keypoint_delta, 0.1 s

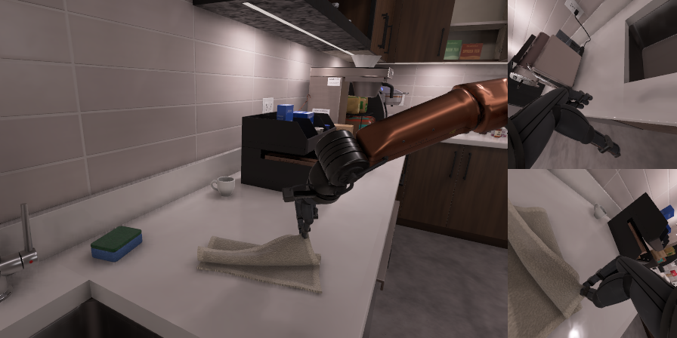R 114 300 571, 0 100 0, -19 0 98, 0, tips 12 30 103, 14 41 105, 5 36 54, -8 34 49. L -83 251 -141, 0 100 0, 96 0 28, 81, tips 13 10 103, 18 -89 104, 3 -89 105, -11 -90 102. Camera 372, 1 28 96, 100 -3 0

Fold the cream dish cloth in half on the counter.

R504499468501501499508501500t507537476i510462468m500501499r500501499 L500500500
